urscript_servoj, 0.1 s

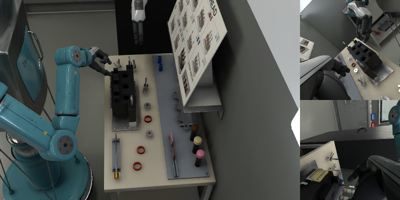R joints 40 15 -64 127 16 -76 -23, 389 56 192, 65 0 -76, 0 100 0, 29, tips 15 16 124, 15 77 125, 6 43 74. L joints 68 44 -54 79 100 -84 -62, 509 227 216, 0 0 -100, 0 100 0, 96, tips 15 12 123, 21 -106 124, 4 -106 125. Torso joints 359. Base. Camera 447 -846 1075, 7 64 -77, 100 -9 2
servoj([0.7006, 0.2666, -1.1155, 2.2113, 0.2866, -1.3320, -0.4098]) # right
rq_move(177) # right
set_thumb([0.015, 0.016, 0.124]) # right
set_index([0.015, 0.077, 0.125]) # right
set_middle([0.006, 0.043, 0.074]) # right
servoj([1.1887, 0.7644, -0.9484, 1.3824, 1.7528, -1.4630, -1.0747]) # left
rq_move(0) # left
set_thumb([0.015, 0.012, 0.123]) # left
set_index([0.021, -0.106, 0.124]) # left
set_middle([0.004, -0.106, 0.125]) # left
set_torso([0.359])
set_base([0.000, 0.000, 0.0000])

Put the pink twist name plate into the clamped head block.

servoj([0.7446, 0.3802, -1.0091, 2.2531, 0.4582, -1.3178, -0.4537]) # right
rq_move(176) # right
servoj([1.1893, 0.7638, -0.9488, 1.3834, 1.7520, -1.4631, -1.0729]) # left
